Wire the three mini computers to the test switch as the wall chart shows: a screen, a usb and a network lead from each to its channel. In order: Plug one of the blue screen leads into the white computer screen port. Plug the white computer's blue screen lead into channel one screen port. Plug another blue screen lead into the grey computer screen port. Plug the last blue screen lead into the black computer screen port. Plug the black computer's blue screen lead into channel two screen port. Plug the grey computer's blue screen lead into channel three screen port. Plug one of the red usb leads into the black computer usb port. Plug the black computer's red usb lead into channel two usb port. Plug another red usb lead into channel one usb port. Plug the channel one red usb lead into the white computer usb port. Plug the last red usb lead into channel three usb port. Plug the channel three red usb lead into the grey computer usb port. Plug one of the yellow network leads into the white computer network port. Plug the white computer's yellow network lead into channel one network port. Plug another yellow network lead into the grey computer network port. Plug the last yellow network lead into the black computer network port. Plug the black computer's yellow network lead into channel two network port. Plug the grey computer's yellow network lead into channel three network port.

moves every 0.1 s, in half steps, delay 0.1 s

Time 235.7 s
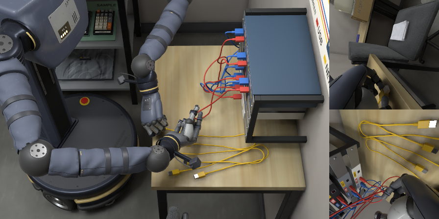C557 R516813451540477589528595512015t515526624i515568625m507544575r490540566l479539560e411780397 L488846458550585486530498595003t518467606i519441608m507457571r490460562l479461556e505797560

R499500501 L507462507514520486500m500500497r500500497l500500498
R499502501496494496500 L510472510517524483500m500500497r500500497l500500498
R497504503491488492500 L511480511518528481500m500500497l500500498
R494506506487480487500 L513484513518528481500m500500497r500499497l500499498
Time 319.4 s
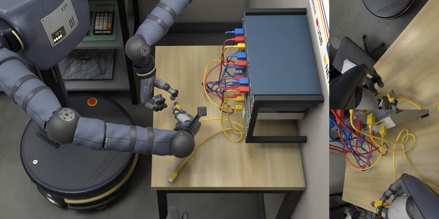C557 R501824460455529585570570513000t515537624i516558625m507544564r490541557l478541552e428773417 L494820465578552465559420512015t517474606i517432608m506457573r490459564l478460557e515756544

Rm500501499r500502499l500501499 L489492505
hold
Lr500500501
hold
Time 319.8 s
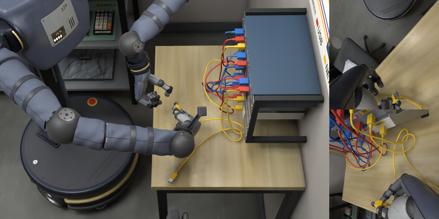C557 R501824460455529585570570513000t515537624i516558625m507545563r490543556l478542550e428773417 L492819466578552465559420513015t517474606i517432608m506456574r490459566l478461559e515756544

R501498503
R503494502504506501500
R506490502512514501500
R512486501516522501500
R515482503522526500500
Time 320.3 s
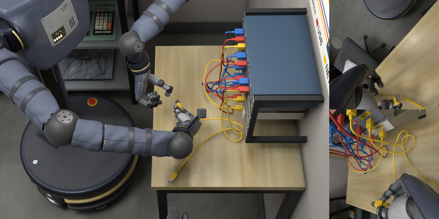C557 R503822461463522590571570512000t515537624i516558625m507545563r490543556l478542550e426774415 L492819466578552465559420513015t517474606i517432608m506456574r490459566l478461559e515756544

R517480504523530501500
R517478504523530501500 L499500502
R517478504522530500500
R515480506523530501500
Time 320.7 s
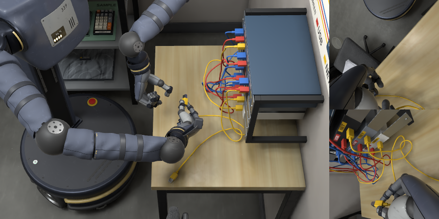C557 R508816462483506598572569508000t515537624i516558625m507545563r490543556l478542550e419777410 L492819466578552465559420513015t517474606i517432608m506456574r490459566l478461559e515756544

R515478506523532501500
R515478506523532501500e469510481
R515478506522530503500
R515480506521530505500
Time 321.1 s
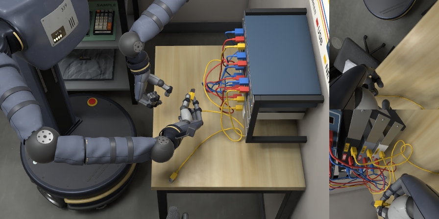C557 R512811463506489599572569503000t515537624i516558625m507545563r490543556l478542550e413780406 L492819466578552465559420513015t517474606i517432608m506456574r490459566l478461559e515755544

R516480508520528506500 L500500500
R516478508519528508500
R516476508518528512500
R517476507519526515500
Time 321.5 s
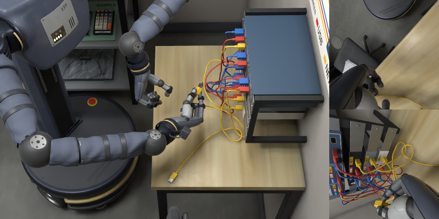C557 R516806465528477593568573498000t515537624i516558625m507545563r490543556l478542550e409781404 L492819466578552465559420513015t517474606i517432608m506456574r490459566l478461559e515755544

R517476507518524517500
R518476510515524520500
R517476511513522523500
R517474511514520526500
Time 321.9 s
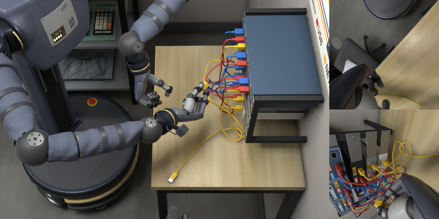C557 R521801466548472583556583496000t515537624i516558625m507545563r490543556l478542550e410774404 L492819466578552465559420513015t517474606i517432608m506456574r490459566l478461559e515755544

R516476508515522527500
R517474507514522529500
R518474510512520528500
R519472511512520528500
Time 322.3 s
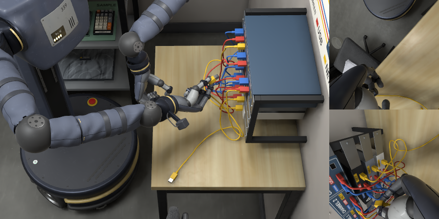C557 R525795467565475571537593498000t515537624i516558625m507545563r490543556l478542550e414758406 L492819466578552465559420513015t517474606i517432608m506456574r490459566l478461559e515755544

R519474511514520529500
R519472508514520529500
R520474509514520529500
R525476510514522526500
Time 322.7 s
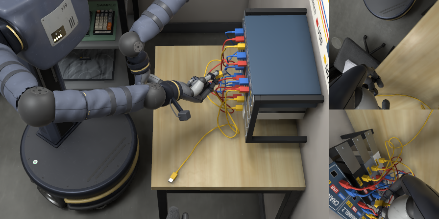C557 R530790469580484558516599505000t515537624i516558625m507545563r490543556l478542550e420740416 L492819466578552465559420513015t517474606i517432608m506456574r490459566l478461559e515755544

R533482508513526523500
R540490505513526521500
R538494504511522515500
R529498503508518510500
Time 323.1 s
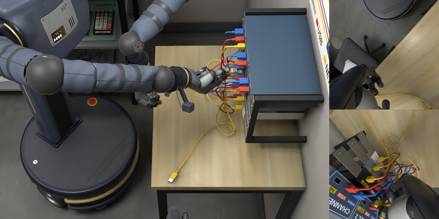C557 R539788470591492540502599513000t515537624i516558625m507545563r490543556l478542550e426729429 L492819466578552465559420513015t517474606i517432608m506456574r490459566l478461559e515755544

R516498501
hold
hold
hold
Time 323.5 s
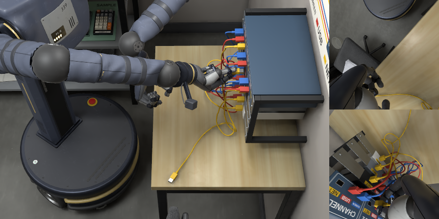C557 R541788469592493538502599514000t515537624i516558625m507545563r490543556l478542550e428728432 L492819466578552465559420513015t517474606i517432608m506456574r490459566l478461559e515755544

R500500500
R502500501
R507500500498500499500
R513502499
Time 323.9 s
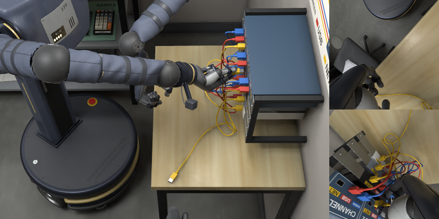C557 R541788469592493538502599513000t515537624i516558625m507545563r490543556l478542550e428728432 L492819466578552465559420513015t517474606i517432608m506456574r490459566l478461559e515755544

R513502499
R513500499
R511498498
R509498497
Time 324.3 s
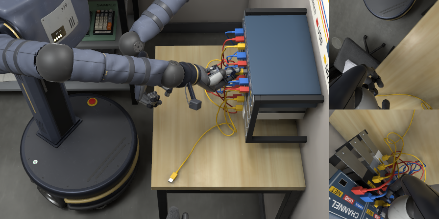C557 R544788469592493538502599513000t515537624i516559625m507545563r490543556l478542550e430729434 L492819466578552465559420513015t517474606i517432608m506456574r490459566l478461559e515755544

R507500497500502500500
hold
hold
R506498499
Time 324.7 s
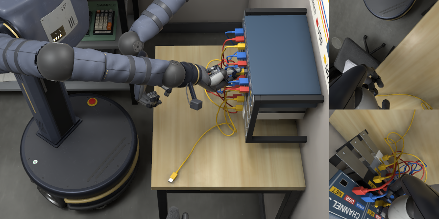C557 R544788469592493537502599513000t515537624i516558625m507545563r490543556l478542550e431729434 L492819466578552465559420513015t517474606i517432608m506456574r490459566l478461559e515755544

R508498498504500501500
R514496497507500500500
R519496496e510510507
R523498499e513508513
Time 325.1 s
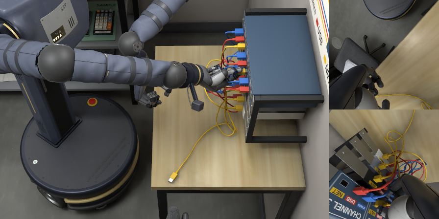C557 R545788469592493538501599516000t514537624i516559625m507545563r490543556l478542550e431730434 L492819466578552465559420513015t517474606i517432608m506456574r490459566l478461559e515755544

R527496496e513508513
R529496496e514508512
R524498497e510506510
Re507504507 L504504501502500501500
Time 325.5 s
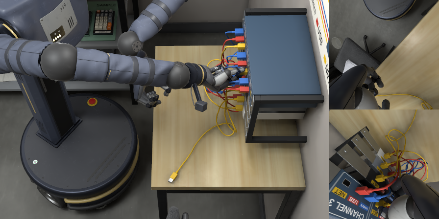C557 R547788469592493538501599516000t514538624i516559625m507545563r490543556l478542550e433731436 L491818466578552465559420513015t517474606i517432608m506456574r490459566l478461559e515755544

hold
hold
R514498497 L506502499
R506498499 L506502499499498502500
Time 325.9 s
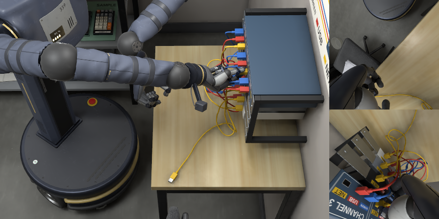C557 R547788469592493538501599516000t514537624i516559625m507545563r490543556l478542550e433731436 L491819466578552465559420512015t517474606i517432608m506456574r490459566l478461559e514755544

R500498500 L506504495496492502500
R497498501t505532485i507467483 L503506488494486505500
R497498501t503521491i504477489m500500502r500499502l500499501 L501506481490478508500
R497498501501502498500t501498499i501499498m500498507r500498505l501499503 L501506474486472510500
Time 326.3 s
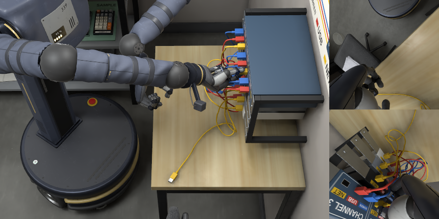C557 R546788469592493537501599516000t515537624i516559625m507545563r490543556l478542551e432730435 L493820464579554471560423522015t517474606i517432608m506456574r490459566l478461559e514757542

R498498499t500482501i499515500m500499507r500496507l501498507 L500508471485468511500
Rt499480501i498517500m499500507r500498508l501499505 L500510471487468513500
R498498499500502500500t499482500i497518500m499500508r500499505l500499503 L500508471485468511500e495514482
R496500499t500493500i498512500m499500508r500501503l500500502 L502508472485468511500e494512481
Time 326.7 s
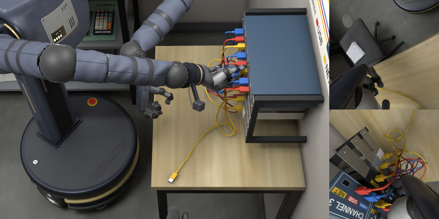C557 R546787469593492536502599517025t515519625i516575625m506544572r490540565l479540557e431730434 L493822458580558485558432544015t517474606i517432608m506456574r490459566l478461559e513761537

R480500501498496499500t500499500r500500502 L502508475485468511500
R462500499496492495500r500500501l500500502 L502508475485468511500
R443496495495488494500i500499500 L502508472485468511500
R431496492495486494500i500495500m501500499 L502508472485468511500
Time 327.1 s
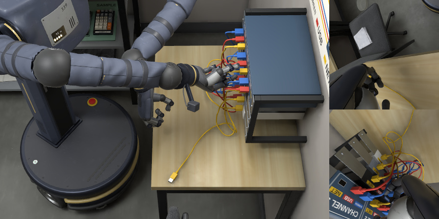C557 R537787468590490542504599514029t515518625i514581625m506544577r490540566l478539559e426730428 L493824453576565498549444567015t517474606i517432608m506456574r490459566l478461559e512765534

R433494488496482492500i501494500m501500498l501500501 L502508472485468511500
R443496481496480492500t500504500i500496500m500500497 L504508473485468511500
R458500466496474492500t500505500i500495500 L504508473485468511500
R471502454497470491500i500495500e466534455 L504508473485468511500
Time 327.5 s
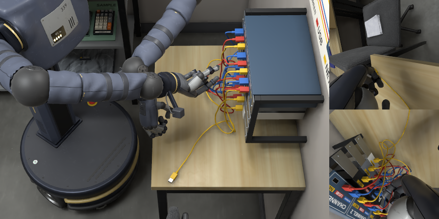C557 R525786463581487557508599512023t515521625i515575625m506544574r490540566l479539559e415733416 L494826447569572509535457583015t517474606i517432608m506456574r490459566l478461559e510769530

R482502442500466490500t500504500i500495500 L504508473485468511500
R488502436500464490500t500504500i500495500 L504510473485468511500
R492504434496464488500t500503499 L505508475485468511500
R493504435495466487500t501513497i502487497m500500498r500500498l500500499 L505508475485468511500
